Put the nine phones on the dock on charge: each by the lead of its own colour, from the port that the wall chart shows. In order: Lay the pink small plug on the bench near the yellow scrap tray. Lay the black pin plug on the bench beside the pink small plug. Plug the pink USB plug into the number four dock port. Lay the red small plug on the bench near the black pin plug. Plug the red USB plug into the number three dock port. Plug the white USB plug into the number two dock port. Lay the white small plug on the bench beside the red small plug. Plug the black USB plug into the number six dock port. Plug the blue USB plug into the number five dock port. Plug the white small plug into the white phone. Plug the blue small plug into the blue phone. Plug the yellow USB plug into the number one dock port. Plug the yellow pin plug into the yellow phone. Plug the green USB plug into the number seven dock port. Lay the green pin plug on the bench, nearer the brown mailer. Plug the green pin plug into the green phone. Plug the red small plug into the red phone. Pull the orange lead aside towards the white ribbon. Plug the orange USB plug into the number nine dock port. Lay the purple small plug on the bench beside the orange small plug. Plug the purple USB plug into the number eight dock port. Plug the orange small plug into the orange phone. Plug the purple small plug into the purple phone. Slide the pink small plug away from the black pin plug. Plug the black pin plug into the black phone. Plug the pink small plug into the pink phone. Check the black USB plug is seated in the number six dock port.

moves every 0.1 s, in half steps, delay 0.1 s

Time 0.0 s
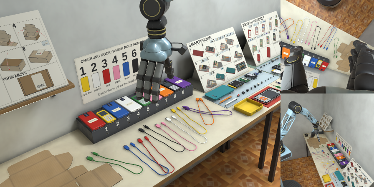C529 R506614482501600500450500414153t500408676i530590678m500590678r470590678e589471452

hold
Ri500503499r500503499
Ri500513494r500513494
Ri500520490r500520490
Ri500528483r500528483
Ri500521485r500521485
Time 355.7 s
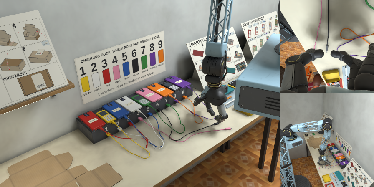C529 R570690535508599508463495593019t500478658i530624657m500520661r470625657e583509549

R487504495500470500500
R487516495502472499500
R490532497502482499500e503538510
R496540498501492502500e509544513
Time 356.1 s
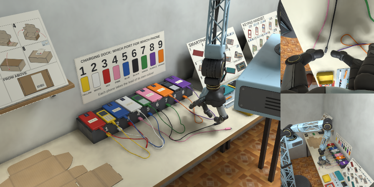C529 R568692535507599510447495585019t500478658i530624657m500520661r470625657e579510549

R498538501501496502500e505542511
R499532498e504534509
R499526498e505530507
R501516502e505520504
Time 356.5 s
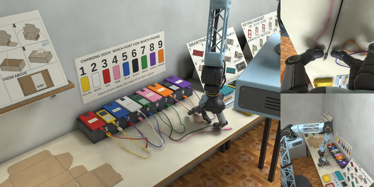C529 R567700534506599510445495583019t500478658i530624657m500520661r470625657e580519551

R501508502e504510502
R500506500e504506502
Re504506502
hold
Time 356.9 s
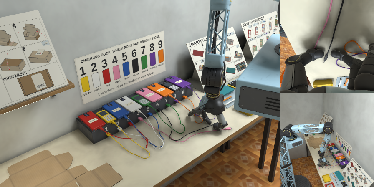C529 R567701535506599510445495583018t500479657i530624657m500520660r470625657e580521551

Rm500499500
Rt500499502
Rm500499499
Rt500500502m500498500
Rt500503501m500495500
hold
Rt500504501m500495500
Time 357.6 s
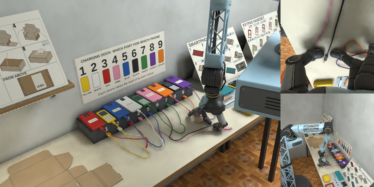C529 R568701534506599510445495583014t500480657i530624657m500517660r470625657e580521551

Rm500495500
Rt500503501m500495500
Rt500503501m500495500
Rt500503501m500495500
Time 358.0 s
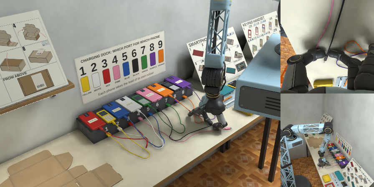C529 R568701534506599510445495583006t500483657i530624657m500512660r470625657e580521551

Rt500503501m500495500
Rt500504501m500495500
Rm500495500
Rt500501499m500496498r500499500
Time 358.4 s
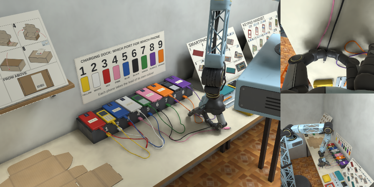C529 R568701534506599510445495583000t500486657i530624657m500507660r470625657e580521551

R500504500t500502499i500497503m500494497r500497502
R500496500t500503499i500495505r500495504
R500482500t500503499i500494505
R500466500i500497502m500494496r500496503
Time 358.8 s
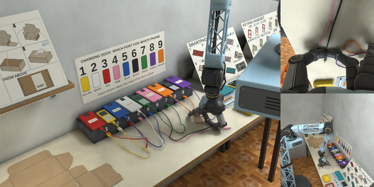C529 R567701535506599510445494583000t500486658i530623659m500506660r470622659e581520551

R500458500t500504498i500498502m500493496r500495504
R500468500i500499500m500492496r500493505
R500482500t500505498i500499501m500491495r500493505
R500492500t500506497i500498501m500491494r500492505
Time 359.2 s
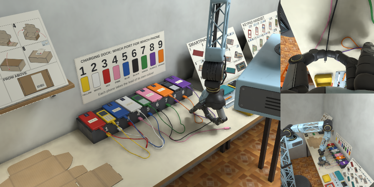C529 R567693535506599511445494583000t500486658i530615665m500506661r470616664e580513549

Ri500499501m500490494r500492505
Rt500507496i500498502m500489493r500492505
Ri500494504r500493504
Ri500496502r500493504
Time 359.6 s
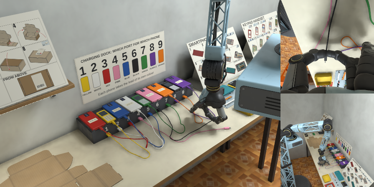C529 R567692535506599511445494583000t500486658i530612668m500506661r470605670e579512549

Rr500493504
R500496500500498500500i500503498r500494503
R499470508498488501500r500494503e500466490
R496442518498474501500i500505497e491432477
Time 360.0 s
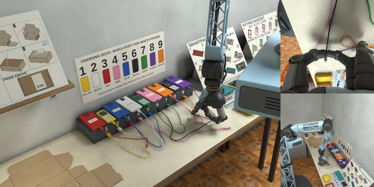C529 R567691535506599510443494582000t500486658i530603673m500506661r470598675e580509548

R490424531498458501500m500488492e477412465
R485424545498446501500t500509495m500486491
R481444556497440500500t500510494m500484489
R476470563497438500500t500509495m500485490r500501500
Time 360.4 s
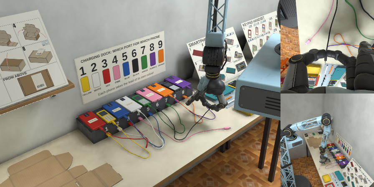C529 R565678541501599511423494563000t500486658i530607671m500505661r470595676e576494542

R473484566498438501500t500507496i500503498m500489493r500504498
R475488565500440500500t500504498i500505496m500492496r500509496
R475490562500440500500i500507495m500494496r500512493
R473494559499440498500i500507494m500493496r500512493
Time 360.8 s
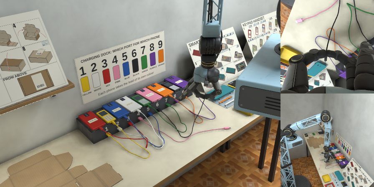C529 R560672557496600509401494515000t500486658i530610669m500506661r470601673e570489538

R474500553499440498500i500508494m500492495r500509494
R474502550500440500500t500505497
R472504547498440501500m500491494
R470510544497440500500t500506497i500502498m500490494
